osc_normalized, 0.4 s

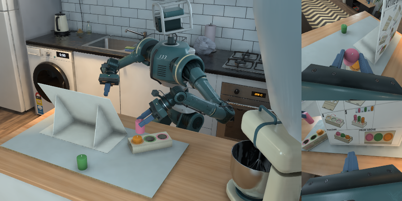R 453 -7 148, 52 63 -57, 77 -64 -1, 0. L 471 416 175, 77 -28 -58, -35 -94 -1, 43. Base. Camera 1100 1521 869, -48 -77 -42, -85 52 1

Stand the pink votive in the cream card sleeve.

[0.000, 0.000, 0.000, 0.000, 0.000, 0.000, 1.00, -0.547, -0.068, -0.099, 0.003, -0.001, -0.435, 0.41, 0.000, 0.000, 0.000]
